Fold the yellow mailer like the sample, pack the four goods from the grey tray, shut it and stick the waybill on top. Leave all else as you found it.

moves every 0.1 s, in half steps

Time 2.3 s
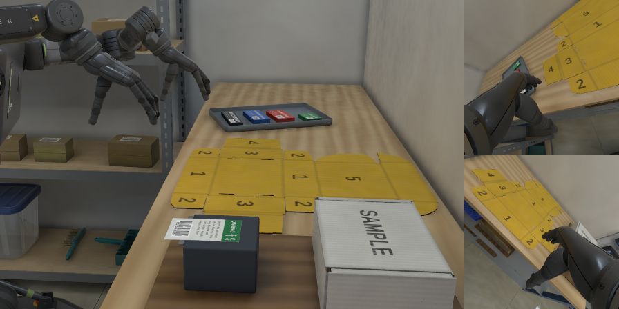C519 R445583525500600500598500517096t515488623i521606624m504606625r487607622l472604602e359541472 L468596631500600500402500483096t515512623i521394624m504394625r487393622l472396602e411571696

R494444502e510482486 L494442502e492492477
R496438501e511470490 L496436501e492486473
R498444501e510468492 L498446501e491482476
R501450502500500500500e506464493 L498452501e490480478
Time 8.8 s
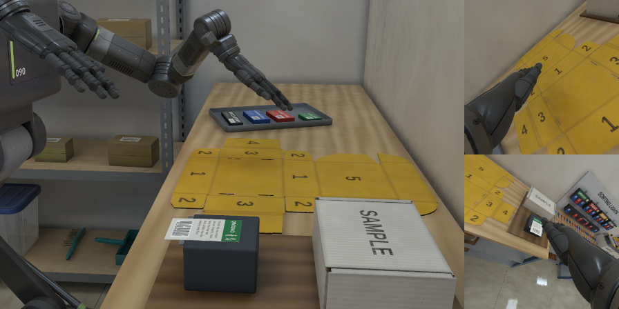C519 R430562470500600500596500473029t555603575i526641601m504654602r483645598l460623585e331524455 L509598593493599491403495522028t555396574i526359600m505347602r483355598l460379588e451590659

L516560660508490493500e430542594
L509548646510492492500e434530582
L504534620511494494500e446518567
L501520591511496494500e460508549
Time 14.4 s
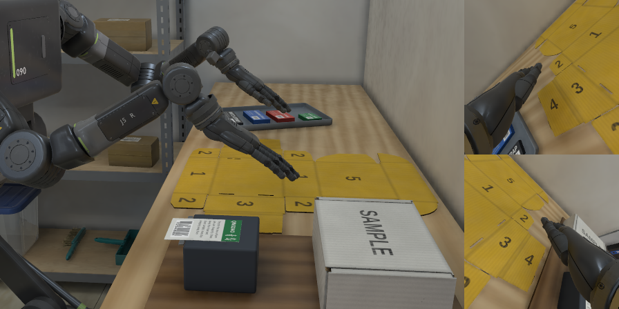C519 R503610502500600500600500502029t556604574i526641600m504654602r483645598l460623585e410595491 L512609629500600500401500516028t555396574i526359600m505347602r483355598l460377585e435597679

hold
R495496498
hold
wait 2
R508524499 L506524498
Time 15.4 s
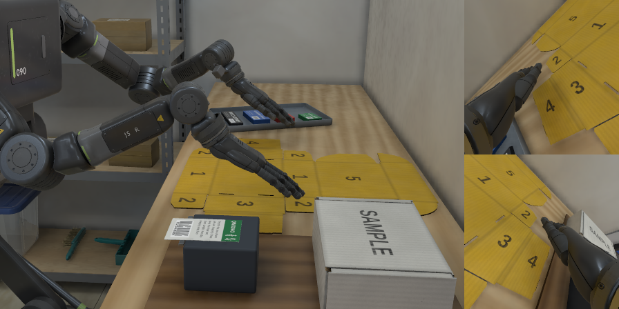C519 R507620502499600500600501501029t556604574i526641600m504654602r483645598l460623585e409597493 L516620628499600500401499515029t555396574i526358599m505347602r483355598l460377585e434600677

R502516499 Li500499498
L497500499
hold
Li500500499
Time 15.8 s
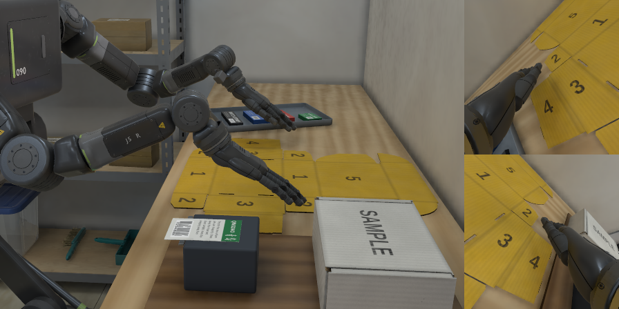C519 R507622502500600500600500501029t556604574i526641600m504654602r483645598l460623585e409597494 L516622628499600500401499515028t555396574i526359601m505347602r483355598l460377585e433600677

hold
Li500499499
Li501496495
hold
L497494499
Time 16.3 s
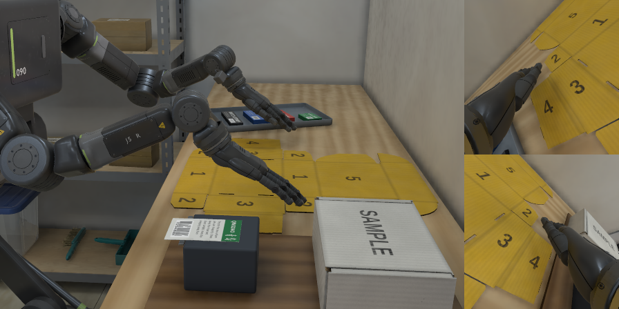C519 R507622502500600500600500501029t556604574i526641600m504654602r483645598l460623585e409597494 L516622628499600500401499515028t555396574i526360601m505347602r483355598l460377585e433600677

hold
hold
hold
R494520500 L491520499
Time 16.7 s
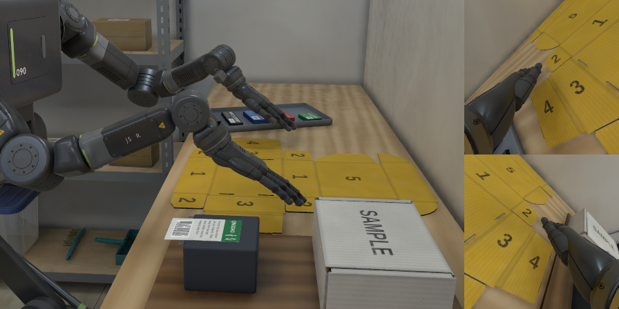C519 R507622502500600500600500501029t556604574i526641600m504654602r483645598l460623585e409597494 L516622628499600500401499515028t555396574i526360601m505347602r483355598l460377585e434600677

R487542500 L485542499
R485554499 L485554499
R487546498 L489546500
R491536499 L493536498
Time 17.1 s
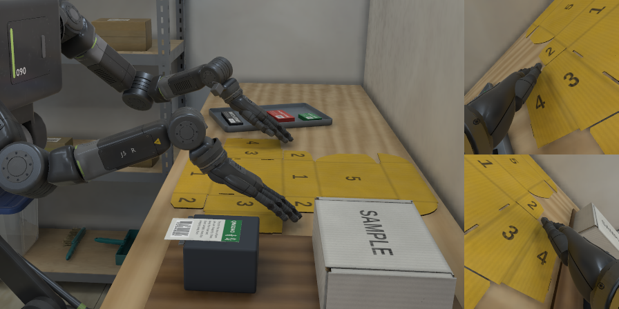C519 R505631502500600500600500501029t556604574i526641600m504654602r483645598l460623585e406601494 L514631628499600500401499515028t555396574i526360601m505347602r483355598l460377585e430603677

R494528500 L494528500
R498514501 L496514499
hold
Li500497496
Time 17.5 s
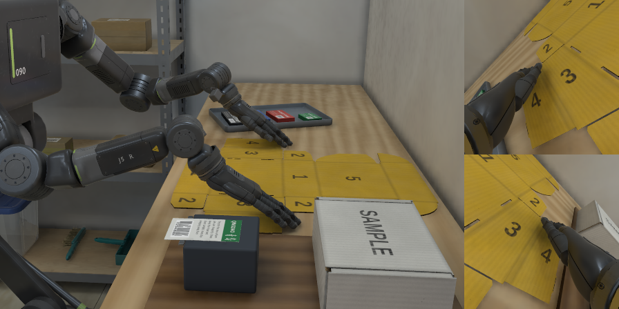C519 R505634502501600500600499501029t556604574i526641600m504654601r483645598l460623585e405603495 L514634628500600500401500515029t555396574i526359600m505346601r483355598l460377585e428604677

Rm501499502 Li500497496
Ri501503496m501498502 Li500497495
R487498500 L489498500i501497495
R471496502i501503495m500499500 L475496501i501497494
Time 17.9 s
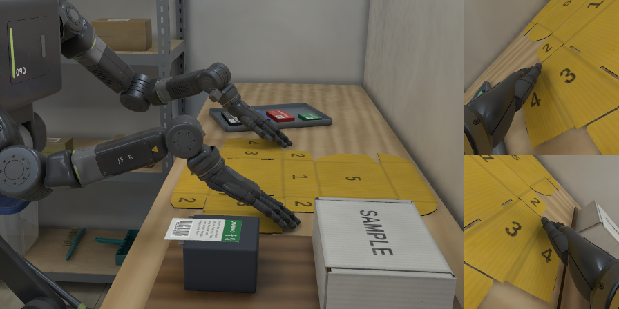C519 R504634502501600500600499501030t556604574i527642599m504655600r483645598l460623585e404603495 L513634628500600500401500515029t555396574i527358599m504345600r483355598l460377585e428605678

R450494503i501503496m500498503 L455494504500502500500i500499498m500502503
R433494503i500499500 L437492504i500501501
R420496504501502502500i500501498m500497504 L429494505i500498497m500503503
R415498506i500502497 L425496504501502502500
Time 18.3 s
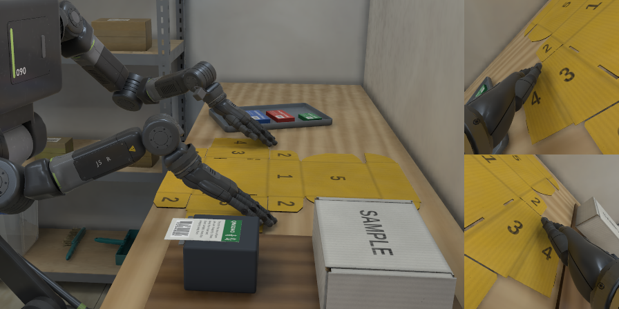C519 R492633503501600500600499501028t556604574i527641600m504653603r483645598l460623585e395608491 L502633629501600500401501516028t555396574i526359600m504348603r483355598l460377585e421605683

R415500508501502502500i500503495m500498502 L424498507m500499499
R417500505i500503495m500499500 L423498505501502502500i501497495m500499499
R417500505501502502500i500503495 L423498505
R417500505501502502500i500503494m500499501 L425498504500502500500i500500499m500499499
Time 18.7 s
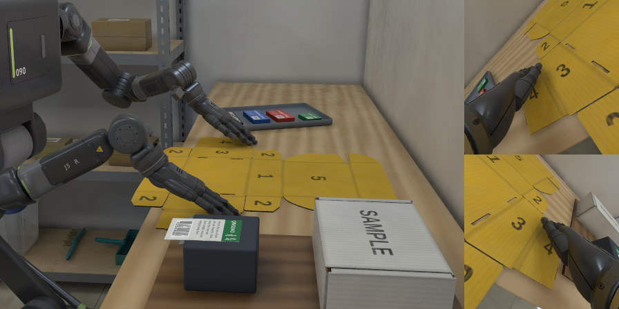C519 R476633504501600500600499499029t556604574i526642599m504653602r483645598l460623585e382613487 L487633630500600500401500517029t555396574i527358599m504346602r483355598l460377585e412605689

R417500507i501503494m500498502 L425498504500504500500m500501500
R419498506501502502500i501503494m500499502 L427498505m500501501
R428498507i501502497 L436498504i500497497m500500499
R442500504 L448500504i501497496m500501501
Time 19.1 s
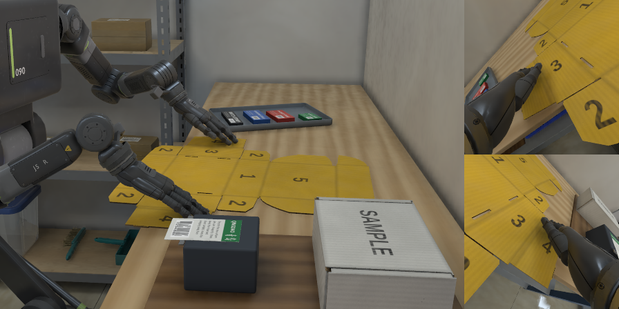C519 R461633505500600500600500498030t556604574i527643598m504653602r483645598l460623585e369615485 L474633631501600500402501518029t555396574i526359600m504346601r483355598l460377585e403603695

R463500503 L465500502i501496495m500501501
Ri500501498m500499501
Ri500502497 L496500501501500502500
L502500499
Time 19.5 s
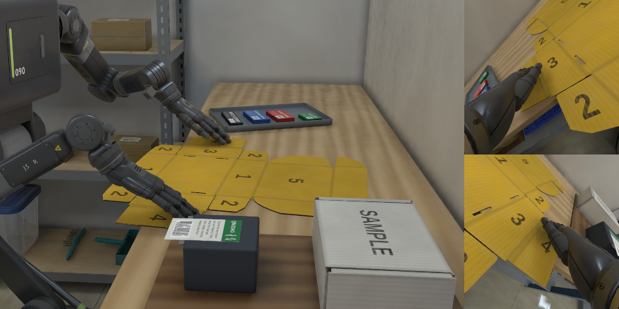C519 R458633506500600500600500498029t556604574i527642599m504653602r483645598l460623585e365615484 L471633631500600500402500519029t555396574i527358599m505346601r483355598l460377585e400602697

Ri500501499 Li500497496
R499500498i500502497 Lm500501502
Li500497496
Ri500501499 L502502499i500498497
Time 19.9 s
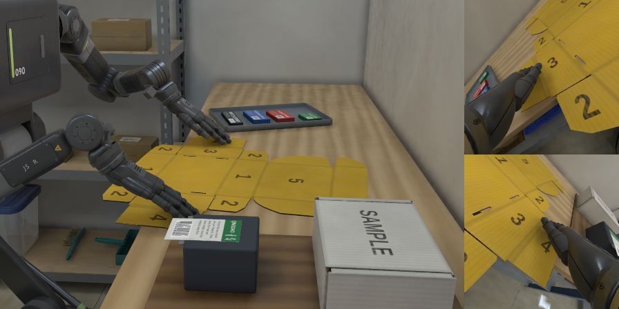C519 R458633506500600500600500498029t556604574i527642599m504653602r483645598l460623585e365615484 L471633631500600500402500519029t555396574i527358599m505346602r483355598l460377585e400602697

Ri500499500 Li500497496m500500501
Ri500502497 L502504499i500498497m499500500
Ri500502497 L502502499i500497496
Ri500502498 Lm500502502
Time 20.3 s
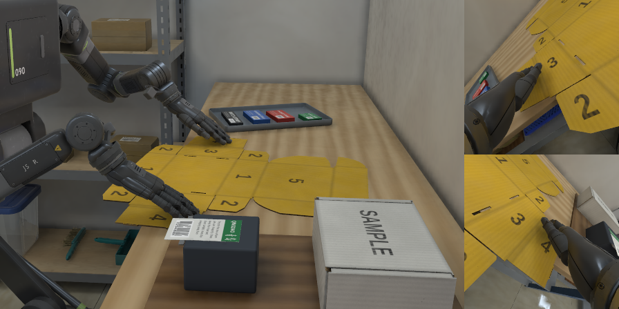C519 R458633506500600500600500498030t556604574i527644596m504653602r483645598l460623585e365615484 L471633631501600500402501519029t555396574i526358599m504346602r483355598l460377585e400602697

Lm500501501
R499498503499500498500 L504500501501502502500i501498497m500502502
R490478519501490491500 L524480513497514499500m499500500
R475458541502476482500 L553460528496530495500m500501500
R449468576503466478500m500500499 L588464536495552491500i500497496m500498496
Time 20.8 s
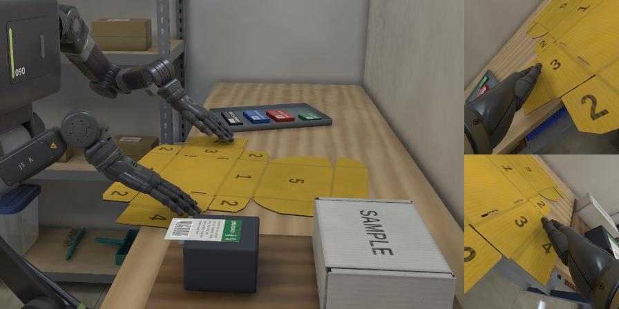C519 R456630509505600501600495504030t556604574i527644597m504653603r483645598l460623585e363615483 L476630633502600499404503527027t555396574i527358600m504349605r483355598l460377585e402598700

R424500607504462477500 L609482537491564488500
R416524618506462481500m500501499 L615500535489568487500
R419528615508464480500 L612504533489562487500
R425526609506464483500 L610506532489560487500i500498498
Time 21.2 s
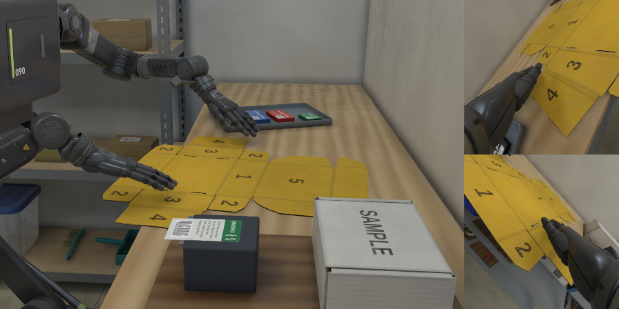C519 R442631529519598506594480528030t556604574i527644597m504654602r483645598l460623585e346617485 L496629640507599491423511563028t555396574i526358599m504349605r483355598l460377585e411587704

R424528607506464483500 L607508531490560489500i500497496
R428524599506466483500 L601506527490558489500i500498497
R450516567504478488500 L567502514492540490500i501498497
R479508529 Li501498497
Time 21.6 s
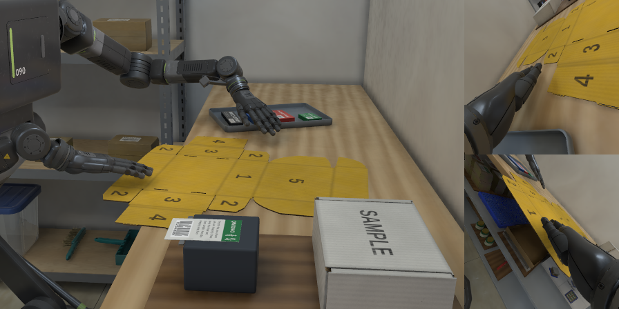C519 R430636548527595514584470545030t556604574i527644597m504653602r483645598l460623585e333616489 L514630645509598481450521584028t555396574i526358599m504349605r483355598l460377585e426591693

L504500499501504497500i501498498
R499500498 Li500497496
Li500498497
hold
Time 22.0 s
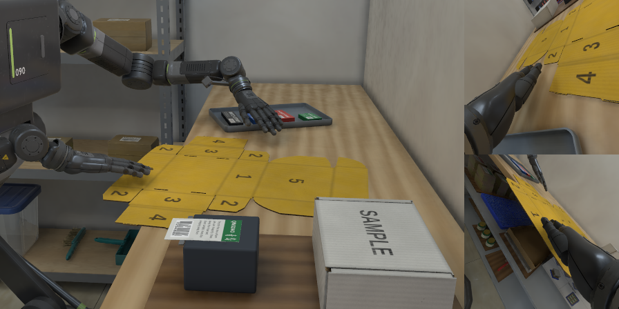C519 R429636549527595515583469546030t556604574i527644597m504653602r483645598l460623585e332617489 L515630645510598482452521585029t555396574i527356596m504349605r483355598l460377585e427591693

Li500501501
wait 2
R503500497
L499498498
hold
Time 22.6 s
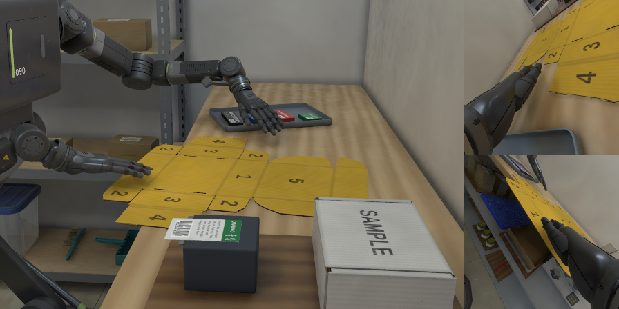C519 R429636549527595515583469546030t556604574i527644597m504653602r483645598l460623585e333617489 L515630645510598482452521585028t555396574i527356597m504349605r483355598l460377585e426591693

R501500497
hold
hold
R530488459498516507500 L478494487504480505500
R562476420497532514500 L456490473507458508500
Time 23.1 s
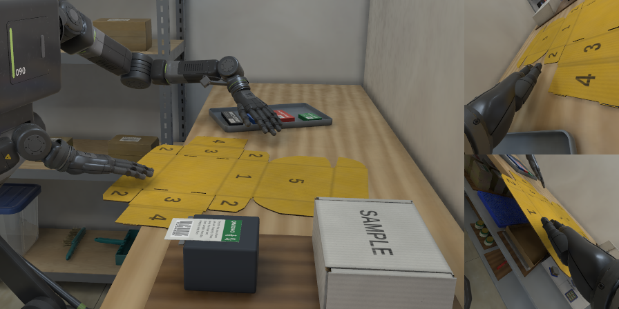C519 R433635544526596512587472541030t556604574i527644597m504653602r483645598l460623585e334617489 L512630644509598484445518582028t555396574i527356597m504349605r483355598l460377585e425591694

R585468394496542518500 L439486463510446509500
R586468392497544520500 L437484461510444509500
R586468392497544520500 L439486461509444512500
R586468392497544520500 L441490462509444512500
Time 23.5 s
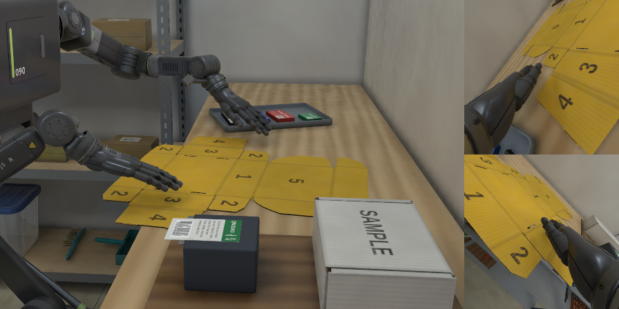C519 R449629524515599505598485515030t556604574i527644597m504653602r483645598l460623585e351619488 L501627637507600493419509558028t555396574i527356597m504349605r483355598l460377585e417586702

R585474394495544521500 L446498464509448512500
R583482401495542521500 L450506467508452510500
R565512434496534518500 L461522474505462509500
R546538464498522513500 L471532479505474507500
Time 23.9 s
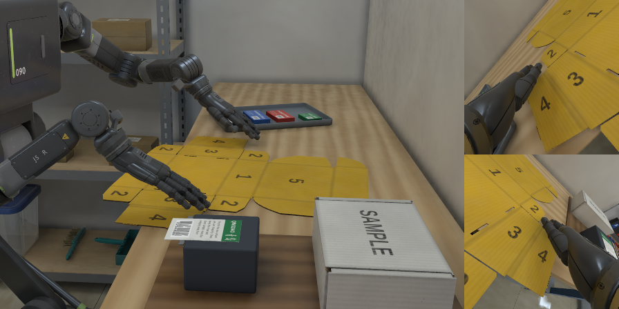C519 R462629508502600500600498491030t556604574i527644597m504653602r483645598l460623585e370617488 L492630632502600499405502533028t555396574i527356597m504349605r483355598l460377585e416591699

R522548490498512507500 L483534489502486506500
R506536498499504503500 L490528495
R497518499 L496516499
R496508499 Lm500499498
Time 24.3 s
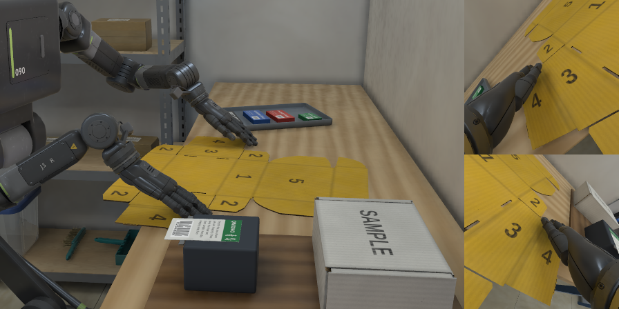C519 R464634507500600500599500487031t556604574i527644597m504655599r483645598l460623585e371618490 L490634631501600499404501529030t555396574i527356597m504347602r483355598l460377585e415594697

Lm500500499
Rm500497504 L502504499m501500499
Rm500496504
R496502499 L490502502m501504503
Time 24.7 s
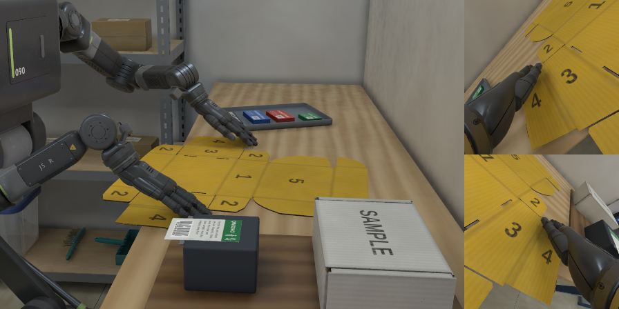C519 R464634507501600500599499487031t556604574i527644597m504655599r483645598l460623585e371618490 L490634631502600499404502529030t555396574i527356597m504347602r483355598l460377585e414595697

R490500502m500496504 L472500504m501500498
R484500502 L457498505501498504500m500500498
R480498503501498502500 L448498502501494504500m500500497
R480498499501496502500m500496505 L447500500501492504500m500499496
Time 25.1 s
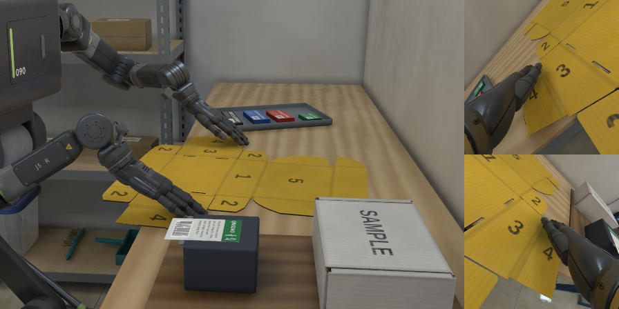C519 R461634508501600500599499488031t556604574i527644597m504655600r483645598l460623585e369618490 L483634632501600500404501526030t555396574i527356597m504346601r483355598l460377585e411593700

R483498494501490502500 L448500498501490504500m500501498
R487500488501486502500m500496505 L450498497501490502500m500500497
R488500485501484502500m500496505 L451498494501490502500m500500498r500499499
R491500488500488500500 L460498495501492502500m500501501r500501500
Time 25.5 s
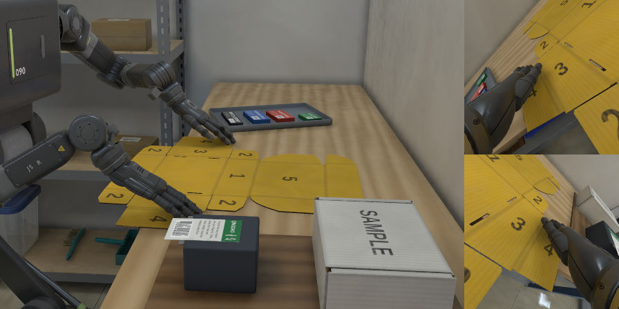C519 R459634506501600500600499496030t556604574i527644597m504654601r483645598l460623585e366617487 L473634631500600500402500520030t555396574i527356597m504346597r483354597l460377585e406593702

R493500494m501495505 Lm500500502r500501500
Lm500500503
Rm500496505 Lm500501503
Lm500502504
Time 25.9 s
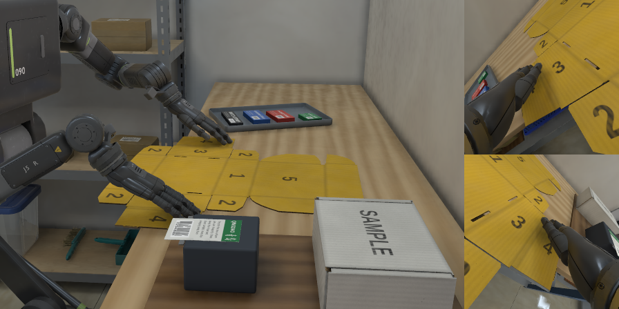C519 R458634506501600500600499498030t556604574i527644597m504653603r483645598l460623585e365617486 L471634631500600500402500519031t555396574i527356597m504345599r483355597l460377585e405593702

hold
Lm500502504
Rm501495505 L502498499
R504502499 L509480501502502512500m500503503
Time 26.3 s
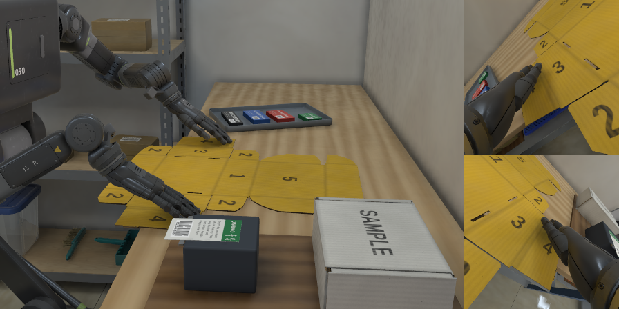C519 R458634506501600500600499498030t556604574i527644597m504653603r483645598l460623585e365617486 L471633631500600500402500519030t555396574i527356597m504345600r483355597l460377585e405593702

R506500498 L518460504505504524500m500502502
R504500499501500504500m500497503 L531446504507506536500m500502502
Rm500498502 L538448499509506541500
Rm500499501 L540462494510504543500m500500499
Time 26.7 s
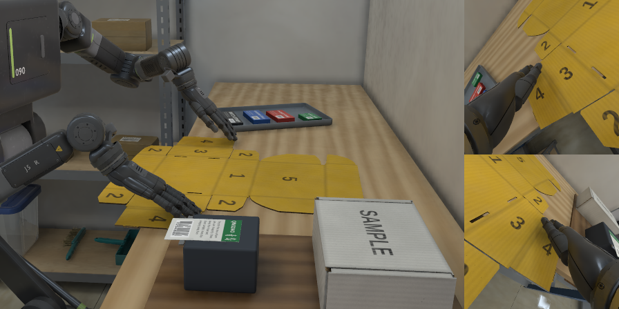C519 R459633506501600500600499498029t556604574i527644597m505652604r483645598l460623585e365617486 L476624632478597505405477521029t555396575i527356597m504347603r483355597l460377585e417591699

Rm500499501 L533480492510502539500
Rm500499501 L512496493507500525500m500499499
Rm500499501 L490504497
Rm500499501 L475506501501498502500
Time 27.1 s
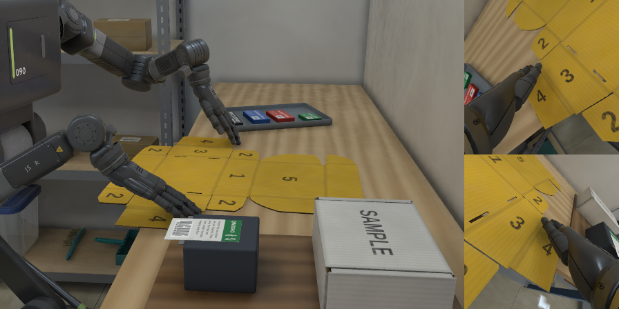C519 R459633505501600500600499498030t556604574i527644597m505653603r483645598l460623585e365617486 L478623631463593509410462521030t555396575i527356597m504345600r483355597l460377585e427592691

Rm500499501 L468502501500496500500
Rm500499501 L466500500500494500500m500502502
Rm500499501 L468500499
L480500497501496502500m500503503
